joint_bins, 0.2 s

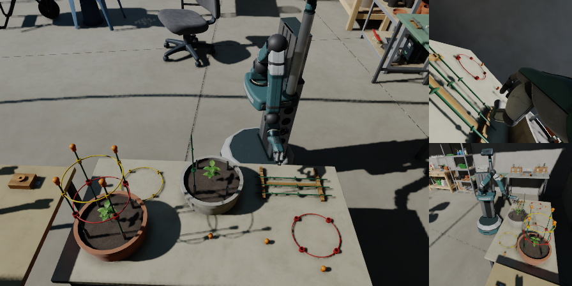R joints -80 37 122 -43 -5, 149 586 766, 13 44 -89, 9 89 45, 9, tips 17 30 106, 18 64 108, 6 43 74. Torso joints 485. Base. Camera 664 1487 1911, -15 -69 -71, -98 20 2

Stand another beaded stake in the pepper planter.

117 139 128 123 157 24 128 128 128 128 128 128 128 128 128 128 128 128 128
